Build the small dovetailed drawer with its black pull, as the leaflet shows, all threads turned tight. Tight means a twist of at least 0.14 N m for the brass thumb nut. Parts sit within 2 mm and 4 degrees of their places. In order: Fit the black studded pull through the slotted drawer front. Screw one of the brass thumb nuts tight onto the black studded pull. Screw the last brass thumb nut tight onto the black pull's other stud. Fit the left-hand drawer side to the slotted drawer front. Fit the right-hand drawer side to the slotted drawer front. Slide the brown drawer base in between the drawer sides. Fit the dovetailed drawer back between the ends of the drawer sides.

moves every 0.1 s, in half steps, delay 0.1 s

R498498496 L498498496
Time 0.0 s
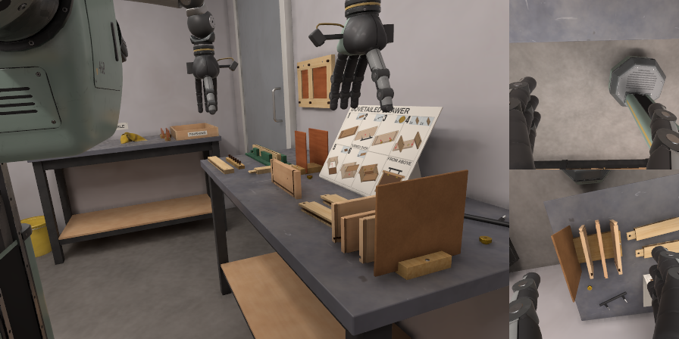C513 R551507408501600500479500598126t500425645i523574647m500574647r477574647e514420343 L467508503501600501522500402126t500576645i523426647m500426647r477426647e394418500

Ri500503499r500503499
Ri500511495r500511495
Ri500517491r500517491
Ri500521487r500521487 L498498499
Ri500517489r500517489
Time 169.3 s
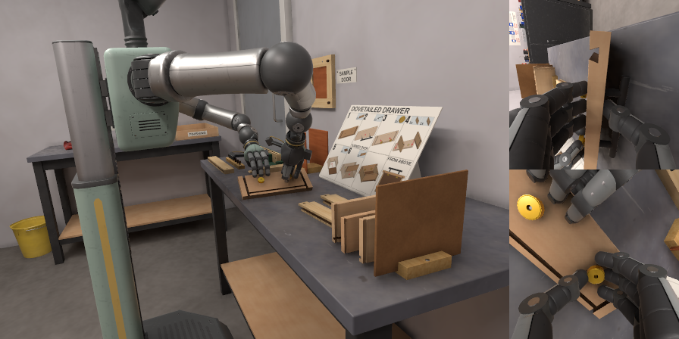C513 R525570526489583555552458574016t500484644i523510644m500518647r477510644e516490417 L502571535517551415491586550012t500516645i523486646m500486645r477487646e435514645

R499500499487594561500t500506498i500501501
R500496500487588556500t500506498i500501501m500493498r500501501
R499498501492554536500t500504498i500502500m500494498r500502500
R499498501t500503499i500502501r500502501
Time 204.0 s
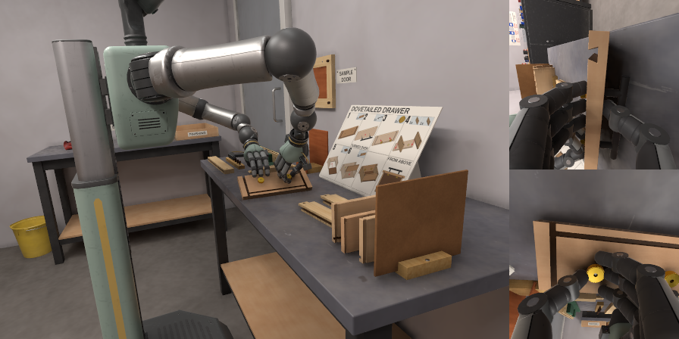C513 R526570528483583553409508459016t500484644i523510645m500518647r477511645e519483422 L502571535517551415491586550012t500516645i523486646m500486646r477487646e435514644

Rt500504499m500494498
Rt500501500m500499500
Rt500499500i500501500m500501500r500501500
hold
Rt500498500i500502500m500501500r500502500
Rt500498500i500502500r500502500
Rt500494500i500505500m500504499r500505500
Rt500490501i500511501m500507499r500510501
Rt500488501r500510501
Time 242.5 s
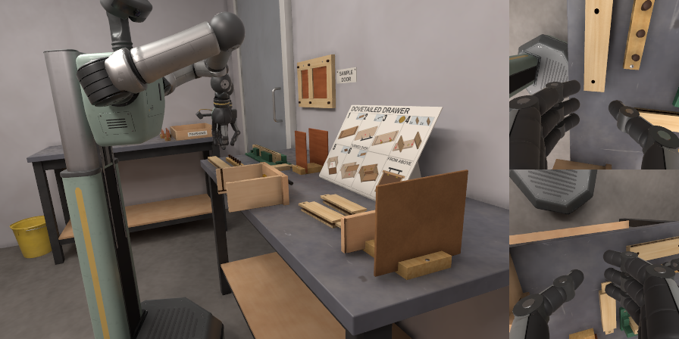C513 R467546577492598519472479594024t500478645i523520646m500520647r477520647e484459492 L466551617494600497595507531034t500527645i523475647m500475647r477475647e429466676

hold
hold
hold
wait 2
R509496476500510500500 L510500474
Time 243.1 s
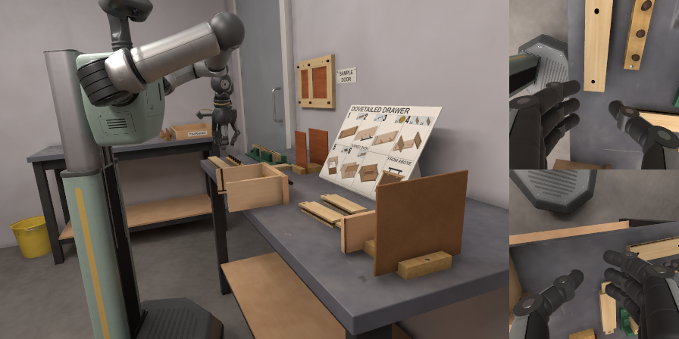C513 R467546577492598519472479594024t500478645i523520646m500520647r477520647e484459492 L466551617494600497595507531034t500527645i523475647m500475647r477475647e429466676

R523494451502522499500 L525500446
R538490421502536499500 L539500418500502500500
R549488401502546499500 L544500400
R553486396502548499500e493498392 L545500396e594466420
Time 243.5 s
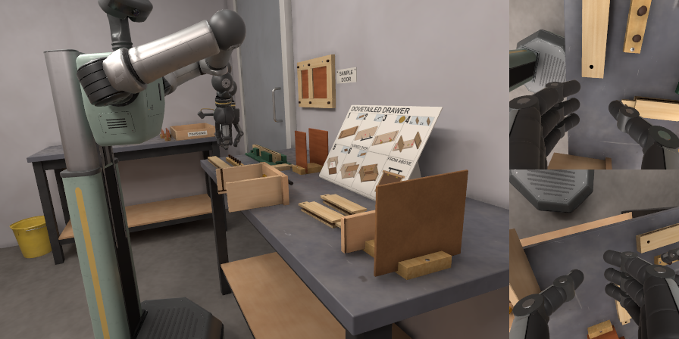C513 R471545568495598521487479597024t500478645i523520646m500520647r477520647e486459481 L471552607494600497595507531034t500527645i523475647m500475647r477475647e441461669

R552486397501550497500e485496393 L543502399500502500500e587472415
R551486395501552497500e478500394 L546502400e581482411
R551486395502550499500e473504396 L546502400497502499500e572492410
R553486396502550499500e467502403 L548500399497502499500e565496409
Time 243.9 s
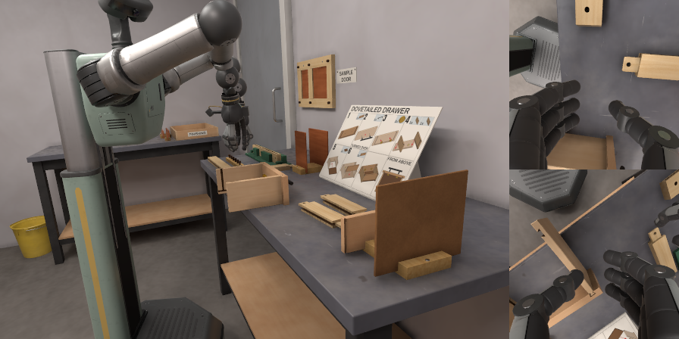C513 R484542545505597523523477594024t500478645i523520646m500520647r477520647e483459457 L482552585493600498595507530034t500527645i523475647m500475647r477475647e461455649

R555488394501552497500e455484410 L548502399e559500405
R555488394502550499500e448484415 L545502398e551502402
R553484396504550498500e448500415 L545502398499502498500e544504400
R552486397508550499500e450516419 L545502402e535508400
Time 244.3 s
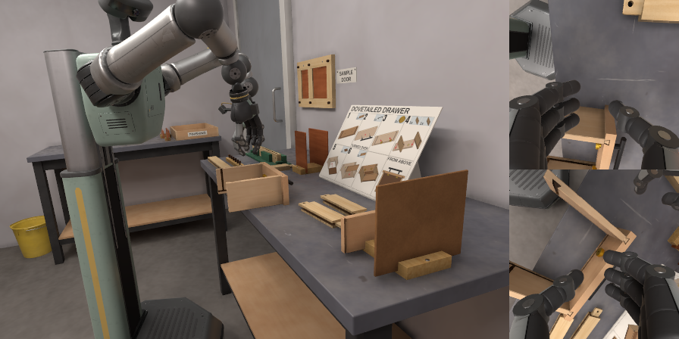C513 R496540522514597521557474578024t500478645i523520646m500520647r477520647e473457436 L493553563493600497596507529034t500527645i523475647m500475647r477475647e474454629

R553486396510550498500 L547502401498502501500e532510397
R553486396510548498500 L545502402
R553486396512548497500 L544502405
R552488399514548498500 L533508429499502498500
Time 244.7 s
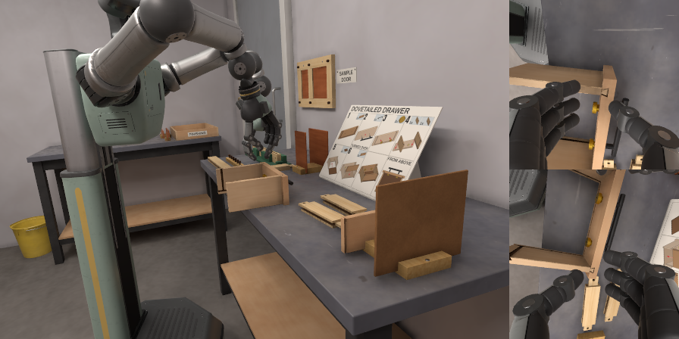C513 R508537499523595522581469550024t500478645i523520646m500520647r477520647e460462418 L504553541493600497596508527034t500527645i523475647m500475647r477475647e481456606

R552486399514548498500 L520514456
R551484402512548497500 L508510483
R552484404512548497500e460514472 L502502499
R553486401514550496500e464514476
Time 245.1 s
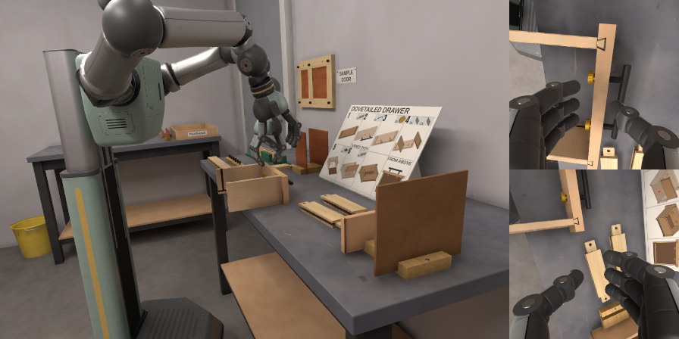C513 R520534476532592522592465514024t500478645i523520646m500520647r477520647e449468406 L510556530493600498596507526034t500527645i523475647m500475647r477475647e482459594

R553486401514548498500e469516479
R553486396516548497500e476514484
R554486398518546497500
R553486401521544498500
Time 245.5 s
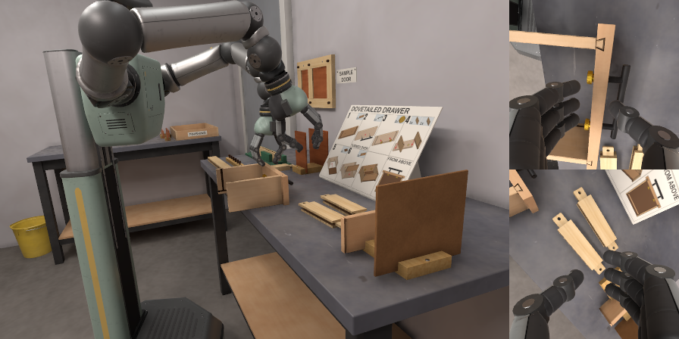C513 R533532454541589520590464476024t500478645i523520646m500520647r477520647e441471402 L510555530493600497596507526034t500527645i523475647m500475647r477475647e482459594

R553486401523544497500
R554486398524546496500
R552486399524544496500
R552484399524544496500
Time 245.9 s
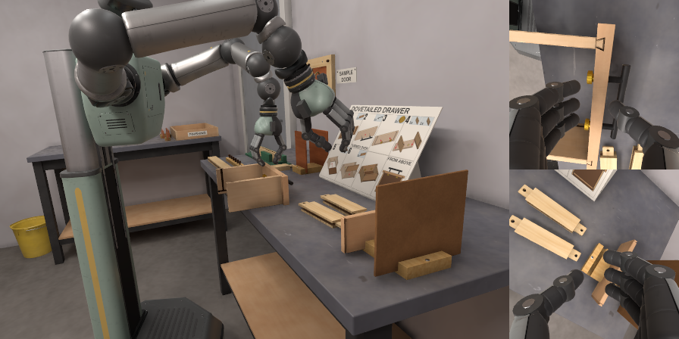C513 R545529431549585520575471441024t500478645i523520646m500520647r477520647e438474400 L510556530493600497596507526034t500527645i523475647m500475647r477475647e482459594

R554486398526544495500
R553486401524542496500
R551486402524544496500
R546490410523540497500
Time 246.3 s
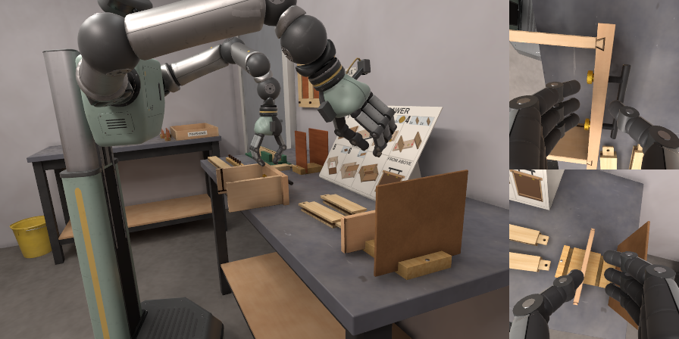C513 R557526408557580519551484416024t500478645i523520646m500520647r477520647e442475402 L510556530493600497596507526034t500527645i523475647m500475647r477475647e482459594

R541494424518534497500e548494530
R527514451512524497500
R512528477506512498500
R499524494
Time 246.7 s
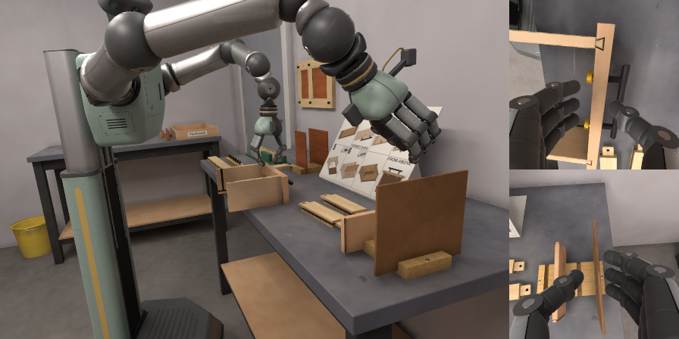C513 R566527391562576516529496404024t500478645i523520646m500520647r477520647e450475406 L510556530493600497596507526034t500527645i523475647m500475647r477475647e482459594

R496508502
hold
hold
hold
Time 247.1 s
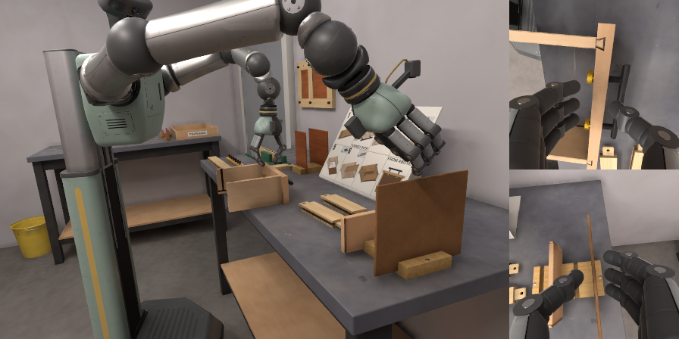C513 R567530390563576515527497404024t500478645i523520646m500520647r477520647e450477406 L510556530493600497596507526034t500527645i523475647m500475647r477475647e482459594

hold
hold
R497496508 L498500505
hold
hold
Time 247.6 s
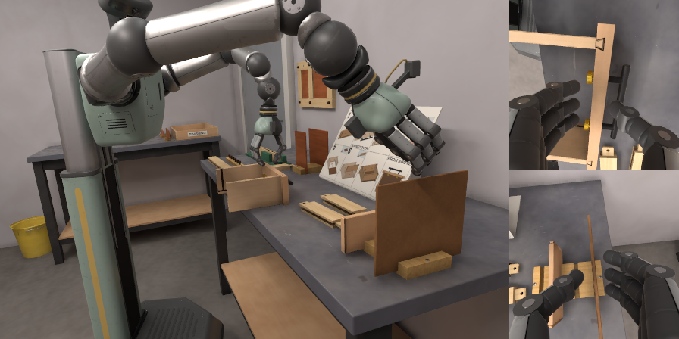C513 R567530391563576515527497404024t500478645i523520646m500520647r477520647e450477406 L510556530493600497596507526034t500527645i523475647m500475647r477475647e482459594

hold
R496514500498502501500t500501500i500499500m500499500r500499500 L497514503t500499500i500501500m500501500r500501500
R496530495t500503499r500498499 L498528505t500497499i500502499m500502499r500502499
R497536497t500501500r500499500 L501532506501500497500t500499500i500501500m500501500r500501500
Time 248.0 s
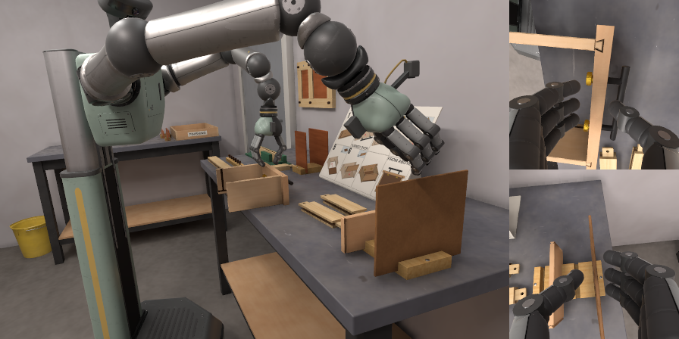C513 R567531391563576515527496404023t500479645i523520646m500520647r477520647e450477406 L510557531493600497596507526034t500527645i523475647m500475647r477476647e483460595

R498532501 L500526504t500496499i500502499m500502499r500503499
R496530502 L497514503t500499500i500501500m500501500r500501500
R494530502 Lt500496500i500504500m500504500r500504500
R494528502 Lt500494501i500507501m500507501r500507501
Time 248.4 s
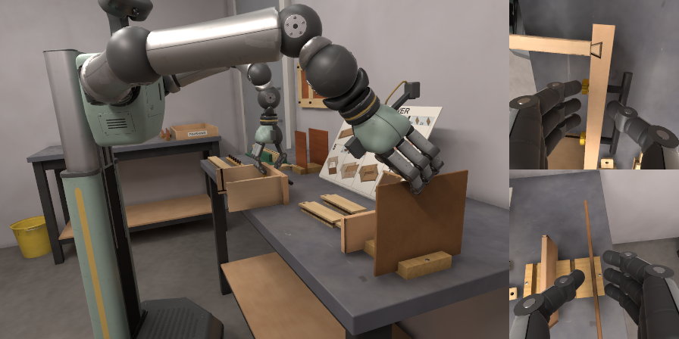C513 R567540390563577514526496404022t500480645i523519646m500519646r477519647e450481405 L510563531494600498596506527029t500524644i523477646m500477646r477478646e484463594

R496526502 Lt500491500i500510500m500510500r500506500
R499516503 Lt500496500i500505500m500505500r500505500
Lt500501500i500505500m500505500r500505500
Lt500491496i500503498m500503498r500505498
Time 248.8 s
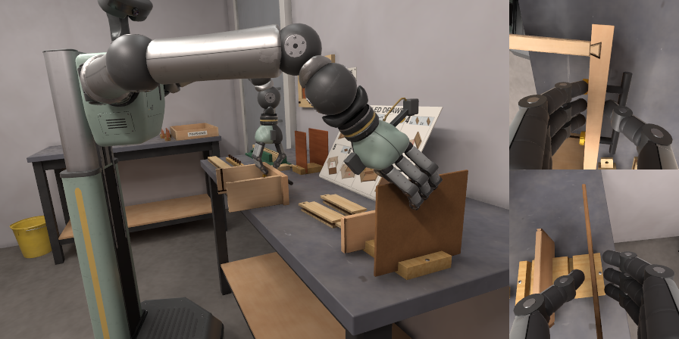C513 R567545390563577514526496404022t500479645i523519646m500519646r477519647e450484405 L510563531494600498596506527016t500519645i523485647m500485647r477484647e484463594

Rt500501500i500499500m500499500r500498500 Lt500481492i500508497m500508497r500509497
Rt500504500i500496500m500495500r500495500 Lt500474487i500511495m500511495r500512495
R496496502r500495500 Lt500476488
Rt500504500i500496500m500495500r500495500 Lt500476488i500513495m500512495r500513495
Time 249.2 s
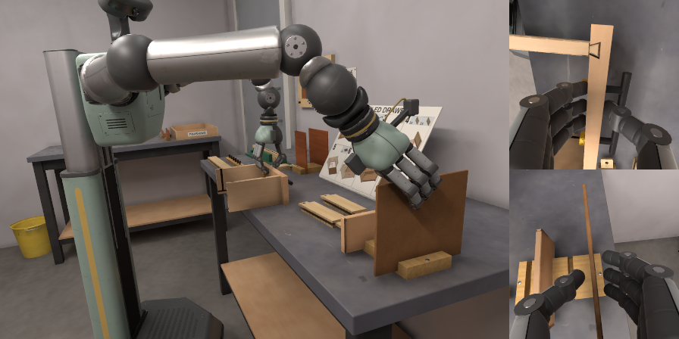C513 R567545390563577514526496404020t500480645i523518646m500518646r477517647e450484405 L510563531494600498596506527013t500517644i523486646m500486646r477486646e484463594

Rt500504500i500496500m500495500r500495500 Lt500477489
Rt500504500i500496500m500495500r500495500
Rt500504500i500496500m500495500r500494500
Rt500504500i500496500m500495500r500494500
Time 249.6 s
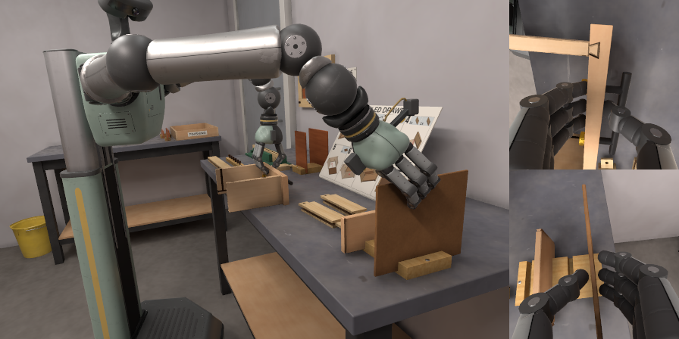C513 R567545390563577514526496404009t500485645i523513646m500512647r477511647e450484405 L510563531494600498596506527012t500516644i523486646m500486646r477487646e484463594

Rt500504500i500495500m500495500r500494500
Rt500504500m500495500r500498499
Rt500499500i500495500m500499500
Rt500504498i500499499m500497498r500496498
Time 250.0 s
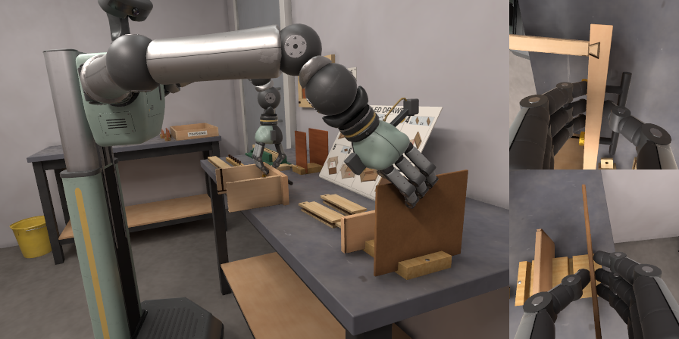C513 R567545390563577514526496404002t500487645i523508647m500507647r477507647e450484405 L510563531494600498596506527012t500516644i523486646m500486646r477487646e484463594

Rt500514493i500494497m500492496r500490496
Rt500524487i500491495m500488494r500486494
Rt500526486i500489495m500487494r500486494
Rm500487494r500486494 L498500501
Rt500524487i500489495 L498502501
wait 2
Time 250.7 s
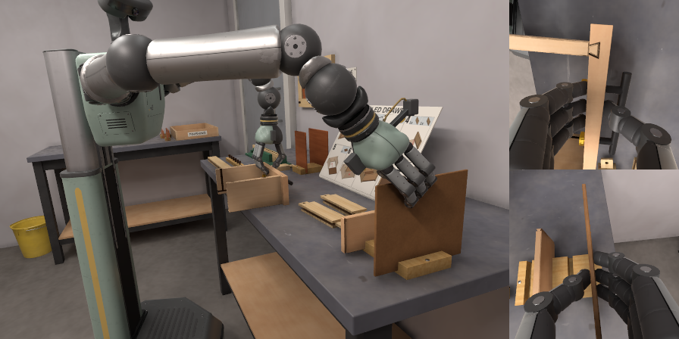C513 R567545390563577514526496404000t500490644i523506646m500506646r477506647e450484405 L510563531494600498596506527012t500516644i523486646m500486646r477487646e484463594

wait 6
Re511518506
Re514528507
R496498502e515526509
Re513518510 Le499498494
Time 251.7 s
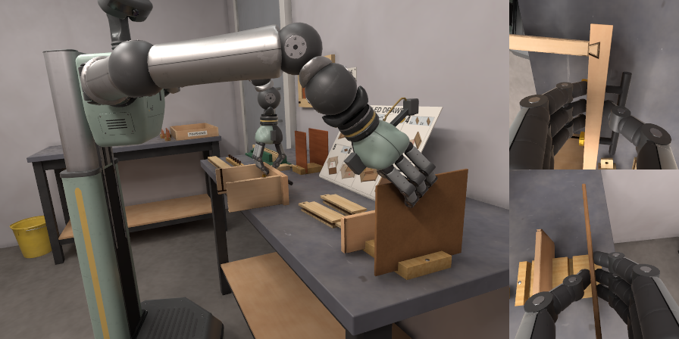C513 R567545390563577514526496404000t500490644i523506646m500506646r477506647e450487405 L510563531494600498596506527012t500516644i523486646m500486646r477487646e483463594

Re513518510
Re514520512
Re514522513
Re514520513
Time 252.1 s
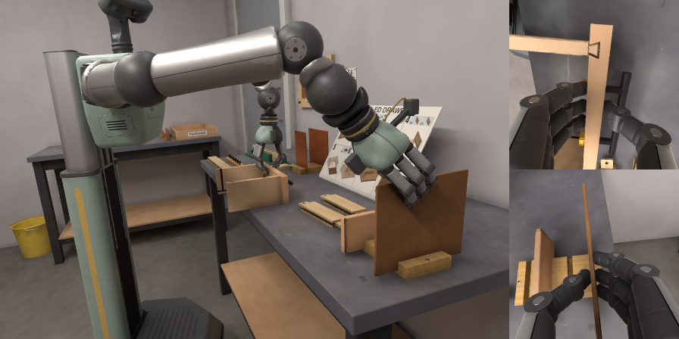C513 R567545390563577514526496404000t500489644i523507646m500506646r477506647e452491406 L510563531494600498596506527012t500516644i523486646m500486646r477487646e483463594

Re513520514
Re514520513
Re514520513
Re515520515
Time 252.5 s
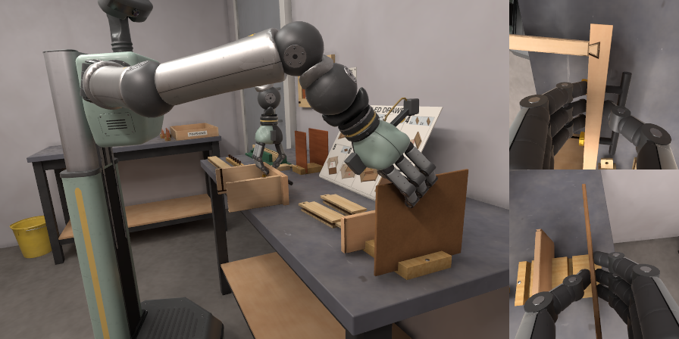C513 R567545390563577514526496404000t500489644i523507646m500506646r477506647e453495408 L510563531494600498596506527012t500516644i523486646m500486646r477487646e483463594

Re513514516
Re513514516
Re513518514
Re513518514
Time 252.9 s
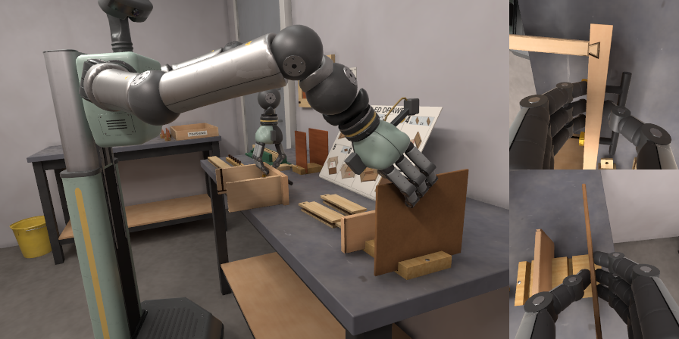C513 R567545390563577514526496404000t500489644i523507646m500506646r477506647e455499410 L510563531494600498596506527012t500516644i523486646m500486646r477487646e483463594

R497496503e515520520
Re518528521
R495490504
R494466502499500498500
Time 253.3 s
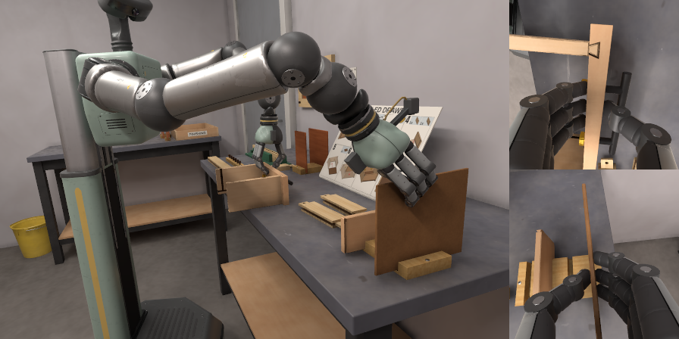C513 R567545390563577514527496404000t500490644i523506646m500506646r477506647e457502412 L510563531494600498596506527012t500516644i523486646m500486646r477487646e483463594

R479454507499494494500
R456452510497486488500
R431448512495476483500 L496502502
R411444516492468477500e393506437
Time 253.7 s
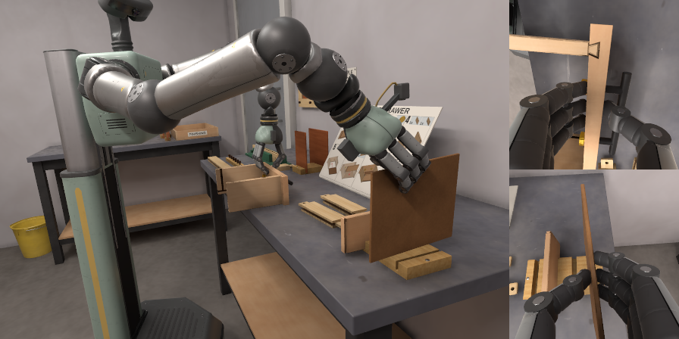C513 R563537391565574516531493405000t500490644i523507646m500506646r477506647e452504409 L510563531494600498596506527012t500516644i523486646m500486646r477487646e483463594

R417452520494470481500e390486443
R437468521496476486500e416476462
R452476516499482487500e431472471
R457478512499484487500e430460474
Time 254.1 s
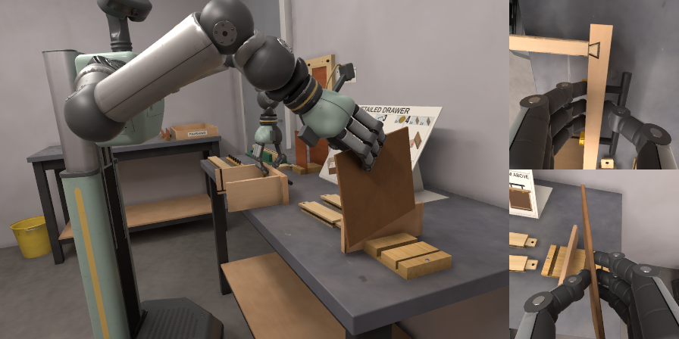C513 R547528394570566526548483414000t500490644i523507646m500506646r477506647e430503397 L510563531495600498596506527012t500516644i523486646m500486646r477487646e483463594

R455480513498484490500e431446477
R462484518499486492500e458478488
R468492516499490492500e478526499
R472498510499494494500
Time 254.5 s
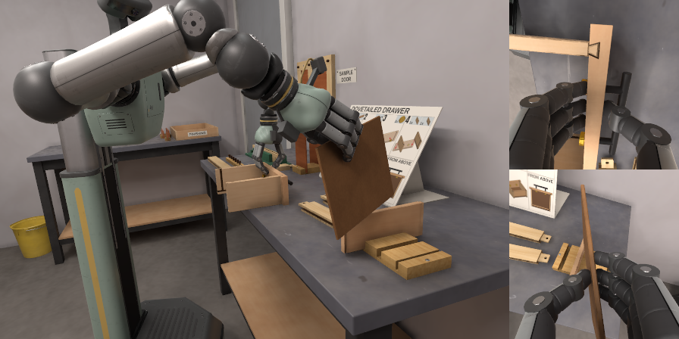C513 R539524397572562533556478420000t500490644i523507646m500506646r477506647e416494393 L510563531494600498596506527012t500516644i523486646m500486646r477487646e483463594

R470496506498494494500 L499502503
R472492510497494493500
R472496512497494493500
R472496512498494494500
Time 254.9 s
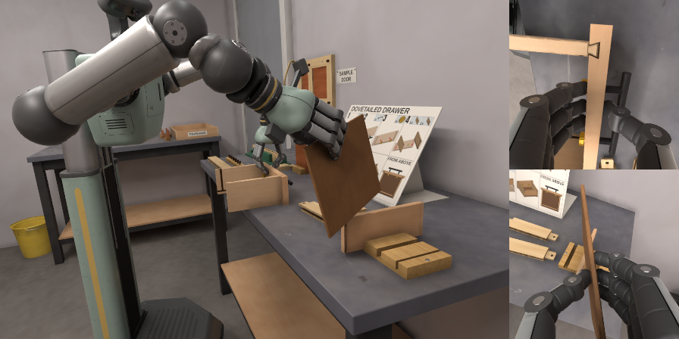C513 R533524399573559536559474423000t500490644i523507646m500506646r477506647e413504394 L510563531494600498596506527012t500516644i523486646m500486646r477487646e483463594

R474494511499494494500t500523487i500488494m500486493
R471496513499492494500
R446506526497488488500
R415518541494484481500e436584529
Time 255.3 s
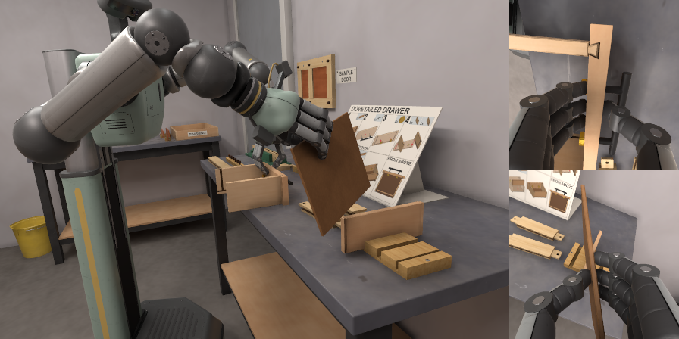C513 R528523401574556539561470427000t500490644i523507646m500506646r477506647e410512395 L510563531494600498596506526012t500516644i523486646m500486646r477487646e483463594

R397528549492484477500e399576533
R393528550492484475500e378550535
R394530552492482477500e371530538
R398528552492482477500e381526547
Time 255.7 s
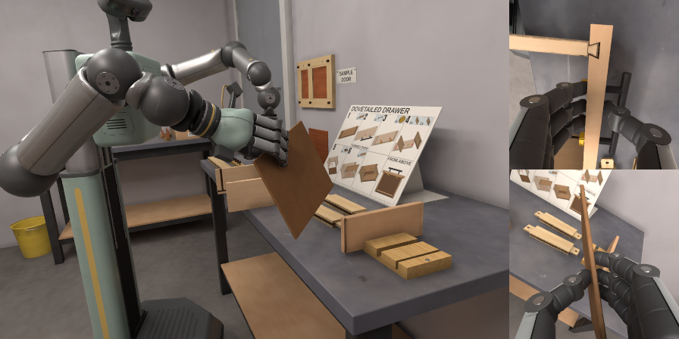C513 R508529411577546544563457436000t500490644i523507646m500506646r477506647e391528403 L510563531494600498596506526012t500516644i523486646m500486646r477487646e483463594

R397532553494482476500e396538562
R398530551494482476500
R398532552493482475500
R398532552493482475500
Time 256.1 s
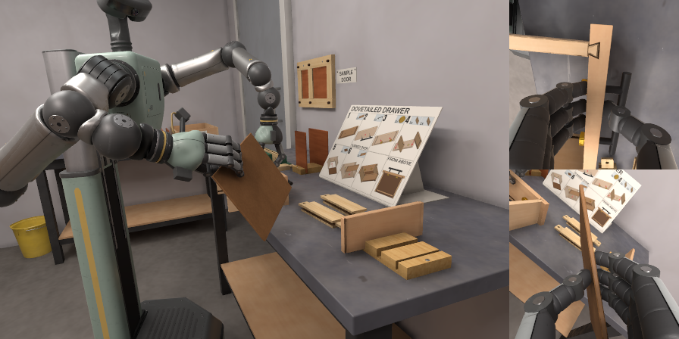C513 R486536422578536552562442446000t500490644i523507646m500506646r477506647e367536416 L510563531494600498596506526012t500516644i523486646m500486646r477487646e483463594

R397532553492482477500
R398532552492482477500
R399532554494482476500e418466562 Lt500478490i500514494m500513495
R397532555494480476500e419448554
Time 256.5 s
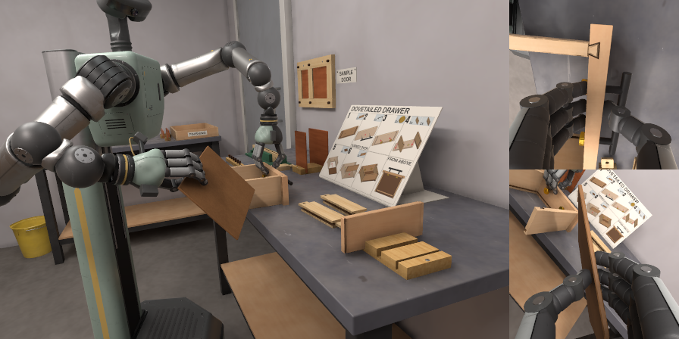C513 R464543433577525559556429458000t500490644i523507646m500506646r477506647e349539434 L510563531494600498596506526012t500516644i523486646m500486646r477487646e483463594

R403534557493482475500e437456551
R411540562493482473500
R422548573493484468500
R439554581493486464500
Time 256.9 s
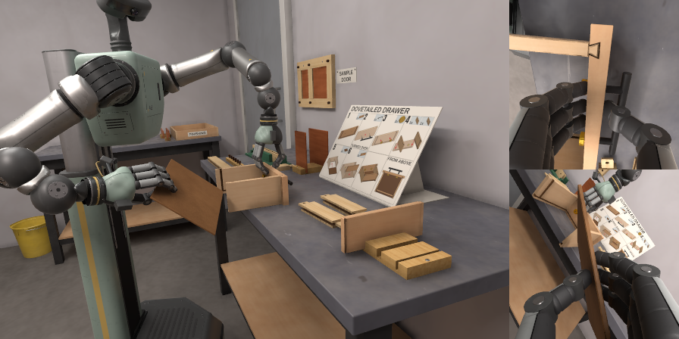C513 R443551445572515568546417469000t500490644i523507646m500506646r477506647e334530447 L510563531494600498596506527012t500516644i523487646m500487646r477487646e483463594

R456560591492486462500i500486493
R470564593492488462500
R478566596492490462500
R483564597492490460500e517514473
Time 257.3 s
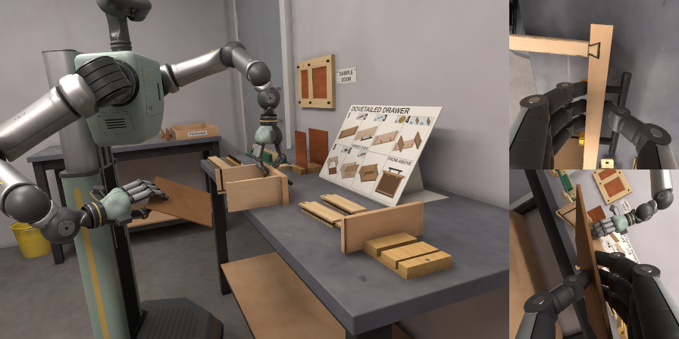C513 R432564464567498574524406476000t500490644i523507646m500506646r477506647e331528453 L510563531494600498596506527012t500516644i523487646m500487646r477487646e483463594

R483564597492490460500e527516456
R483564592492490462500
R495548574494492472500
R510530553497494482500
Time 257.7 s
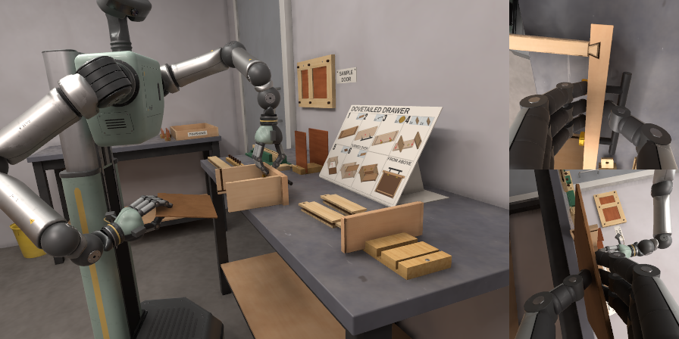C513 R429578485559483579497402482000t500490644i523507646m500506646r477506647e336533447 L510563531494600498596506527012t500516644i523487646m500487646r477487646e483463594

R511514530496496491500
R505504511
R499498503499500498500
hold
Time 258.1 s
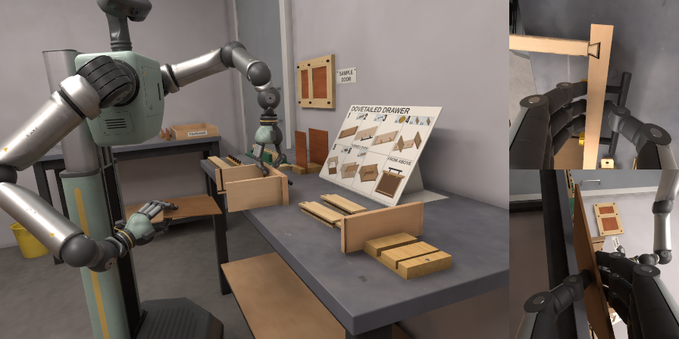C513 R430582492556480581489402483000t500490644i523507646m500507646r477506647e341538445 L510563531494600498596506526012t500516644i523487646m500487646r477487646e483463594

hold
hold
hold
R500500500t500522488m500485492
hold
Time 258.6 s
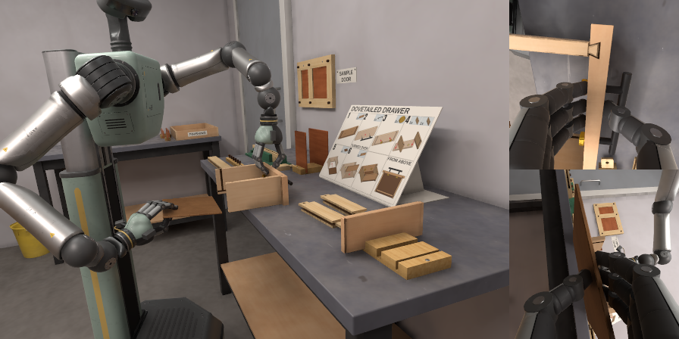C513 R430582492556480581488402483000t500490644i523507646m500507646r477506647e341538445 L510563531494600498596506526012t500516644i523487646m500487646r477487646e483463594

hold
hold
R505498507503500497500
R510498513506502493500
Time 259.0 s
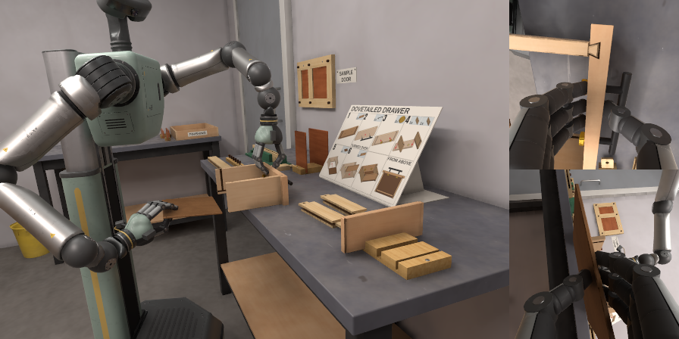C513 R430582492556480581488402483000t500490644i523507646m500507646r477506647e341538445 L510563531494600498596506526012t500516644i523487646m500487646r477487646e483463594

R512498517507502491500
R511498515507502491500
R506498508
hold
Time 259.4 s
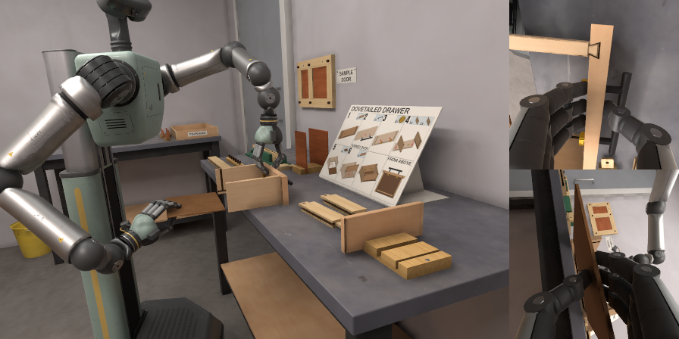C513 R433582494555473579483404479000t500490644i523507646m500507646r477506647e344542446 L510563531494600498596506526012t500516644i523487646m500487646r477487646e483463594

R499498503502500499500
hold
hold
R501500502499500498500
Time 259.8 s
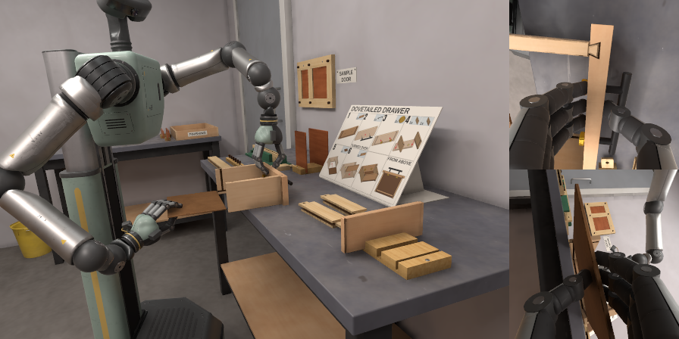C513 R433582495555472578482404478000t500490644i523507646m500507646r477506647e344542446 L510563531494600498596506526012t500516644i523487646m500487646r477487646e483463594

R503500503
R506500504499500498500
R509498505
R509498505
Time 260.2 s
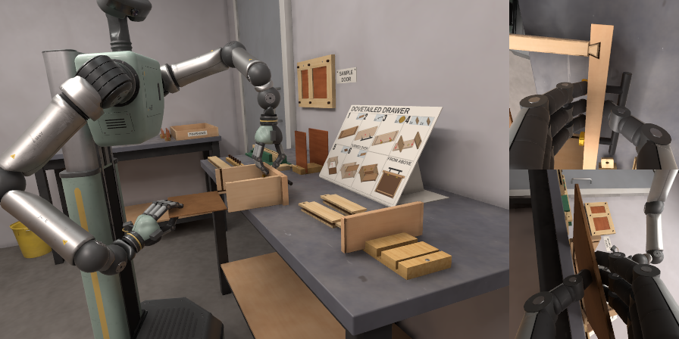C513 R434582495555472579482404478000t500490644i523507646m500507646r477506647e345543446 L510563531494600498596506526012t500516644i523487646m500487646r477487646e483463594

R509498505
R508498503
R508498503
hold
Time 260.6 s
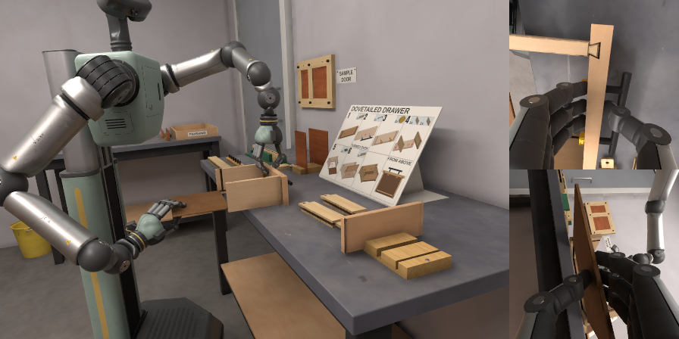C513 R436582495555472579481404479000t500490644i523507646m500507646r477506647e346544446 L510563531494600498596506526012t500516644i523487646m500487646r477487646e483463594

Rt500521489i500485492
hold
hold
R521498508
R543498514500500500500
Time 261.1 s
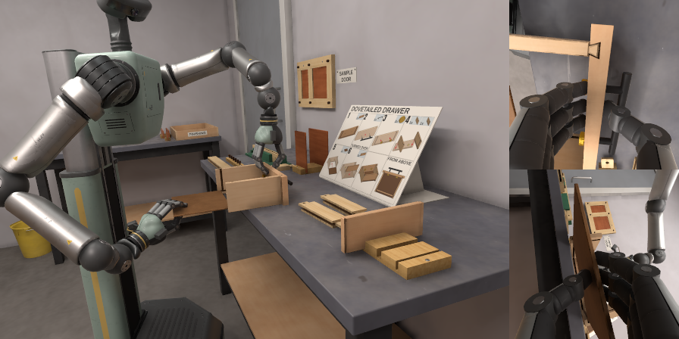C513 R437582496555472579481404479000t500490644i523507646m500506646r477506647e346544447 L510563531494600498596506526012t500516644i523487646m500487646r477487646e483463594

R555498516
R557498517
R560498518498500501500 Lr500514494
R557498517499500503500
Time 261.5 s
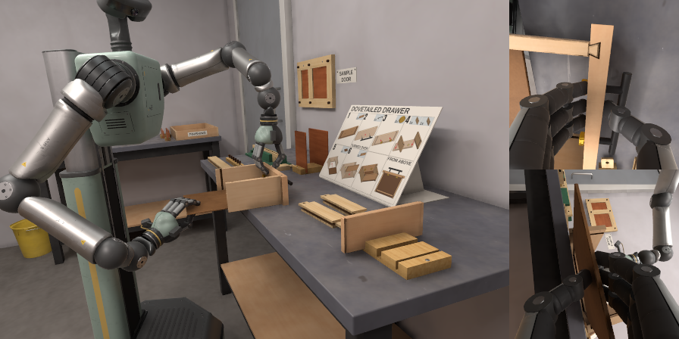C513 R448582499555472579482404478000t500490644i523507646m500506646r477506647e351550450 L510563531494600498596506526012t500516644i523487646m500487646r477487646e483463594

R557498517
R560498518
R560498518e539532520
R557498517
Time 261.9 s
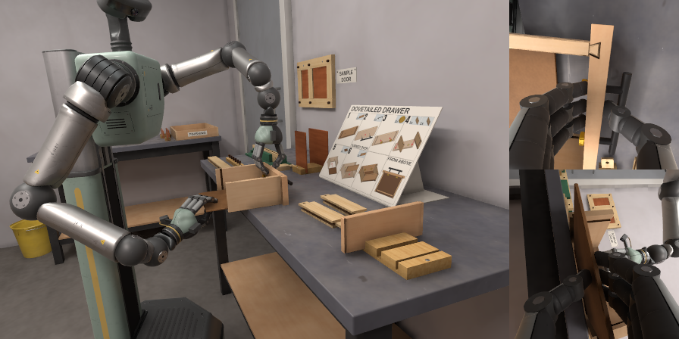C513 R461582502555473579483404479000t500490644i523507646m500506646r477506647e358557453 L510563531494600498596506526012t500516644i523487646m500487646r477487646e483463593

R548498514
R538498512499500503500
R525498509
R516498506
